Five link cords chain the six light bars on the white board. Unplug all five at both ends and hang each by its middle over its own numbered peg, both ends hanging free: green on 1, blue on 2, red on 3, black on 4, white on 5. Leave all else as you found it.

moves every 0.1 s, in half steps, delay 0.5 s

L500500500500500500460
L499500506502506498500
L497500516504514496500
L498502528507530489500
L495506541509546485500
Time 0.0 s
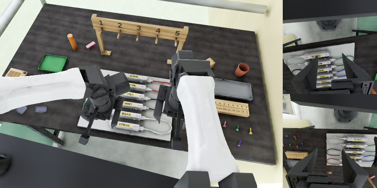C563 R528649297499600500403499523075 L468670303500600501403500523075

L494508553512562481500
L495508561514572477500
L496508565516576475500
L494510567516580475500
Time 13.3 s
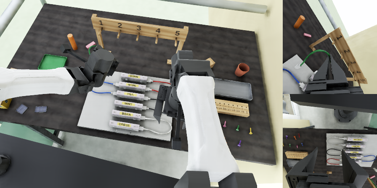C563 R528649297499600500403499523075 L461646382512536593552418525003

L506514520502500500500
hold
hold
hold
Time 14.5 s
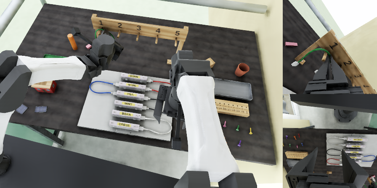C563 R528649297499600500403499523075 L465647402515528595557419514003

hold
hold
L500500500
hold
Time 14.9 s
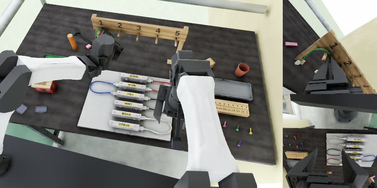C563 R528649297499600500403499523075 L465647402515528595557419514003

hold
hold
L500500500500500500527
hold
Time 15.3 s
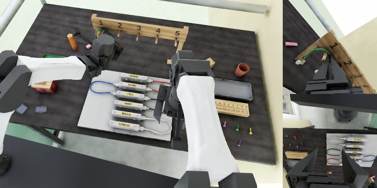C563 R528649297499600500403499523075 L465647402515528595557419514003

L496502502
hold
L500500500
hold
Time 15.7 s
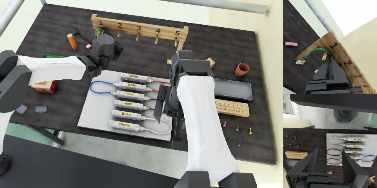C563 R528649297499600500403499523075 L465647402516528595557419514003

hold
hold
hold
L498494480502500500505
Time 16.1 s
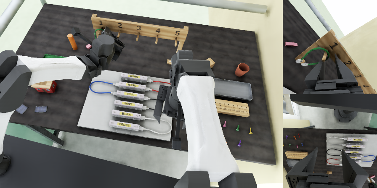C563 R528649297499600500403499523075 L465647402515528595557419514030

L496488454500500498500
L486492425494498497500
L484492405483498491500
L496500410464498483500
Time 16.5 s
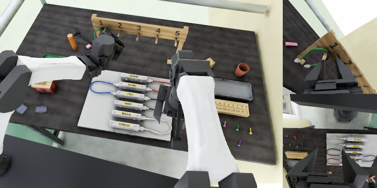C563 R528649297499600500403499523075 L465647402516528595557419514030

L508514425448496476500
L507550439430492474500
L504576449420488475500
L508574449415486473500
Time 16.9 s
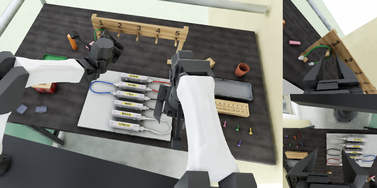C563 R528649297499600500403499523075 L464648396515529594557419516035

L512570453417486471500
L510572451415486471500
L507578447413486473500
L509580443413486473500
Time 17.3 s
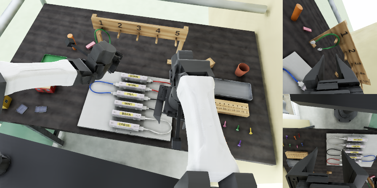C563 R528649297499600500403499523075 L464653383518553583547421540035

L513582443415488473500
L522586448424490474500
L528590457438490479500
L539588469459494485500
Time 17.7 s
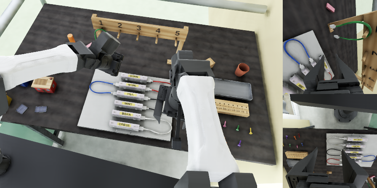C563 R528649297499600500403499523075 L466664374525582551532443576035

L544580478479498490500
L533562491492500495500
L526542496498500496465
L520526494498502498500
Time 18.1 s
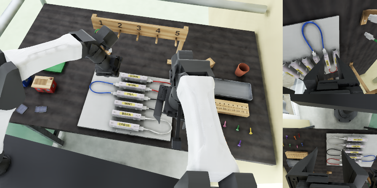C563 R528649297499600500403499523075 L469678365538592509520482596035

hold
hold
hold
hold
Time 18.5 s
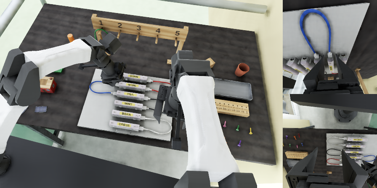C563 R528649297499600500403499523075 L475691361544590495517498599035

L475496510501498510500
L436480522504494520500
L406478524503490530500
L380478524499484538500
L363482522498474542500
L353486517494468547500
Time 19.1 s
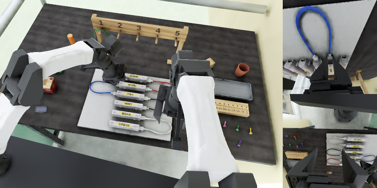C563 R528649297499600500403499523075 L475692361544590494517498599014

L353488515494468547500
hold
hold
hold
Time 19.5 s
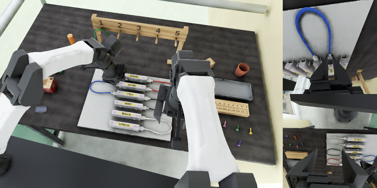C563 R528649297499600500403499523075 L473692361542591495518498598014

L453490494
hold
L491486491501500506521
L505482494
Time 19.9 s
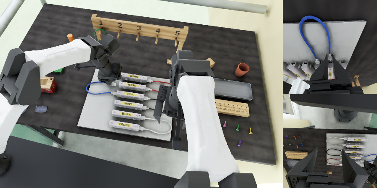C563 R528649297499600500403499523075 L463692363532595497508501600014

L519478492502502500500
L535468489502504498500
L547462482501504494500
L557462465503510484500
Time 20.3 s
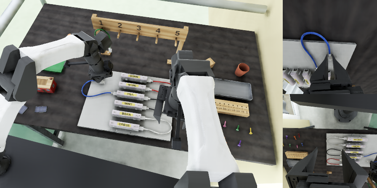C563 R528649297499600500403499523075 L455692364524597496504503600018

L562470447504514474500
L565480434503518466500
L562494432503520466500
L551524443502514476500
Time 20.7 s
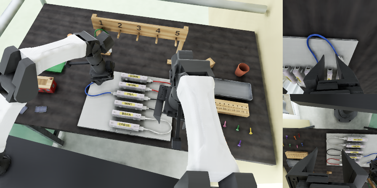C563 R528649297499600500403499523075 L458690362523597496505503600035

L537550459499508486500
L522548474497504494500
L515532487
L509526491498500500500
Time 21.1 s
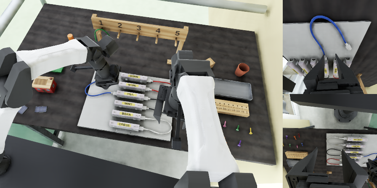C563 R528649297499600500403499523075 L468687354536593495513501599035

hold
hold
L497520488494500503465
hold
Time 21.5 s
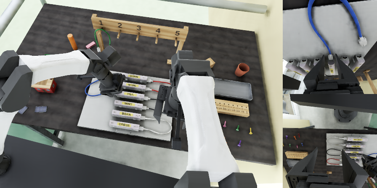C563 R528649297499600500403499523075 L474693348544590493518499598035

hold
hold
hold
hold
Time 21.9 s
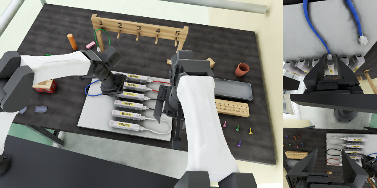C563 R528649297499600500403499523075 L475693348544589494518498598035

hold
hold
L464504501499496512500
L433492512500494522500
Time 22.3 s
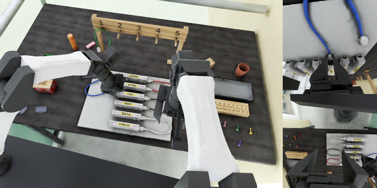C563 R528649297499600500403499523075 L475694348544589494518498598014

L407488510501492530500
L385486512499486536500
L375486513497478540500
L367486513496470543500
L369486513496470543500
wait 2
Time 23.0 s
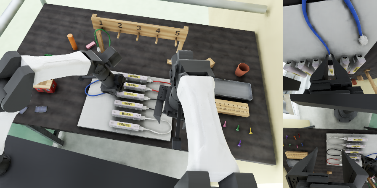C563 R528649297499600500403499523075 L473693349543590494519497598014

L449486496
hold
hold
L494476501502500502521
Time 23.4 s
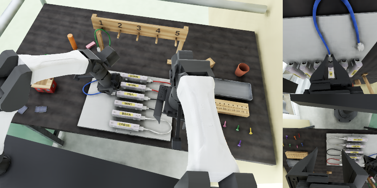C563 R528649297499600500403499523075 L465693350535594496511500599014

L494466504
L493452509502496498500
L486446519502488496500
L467456531499474492500
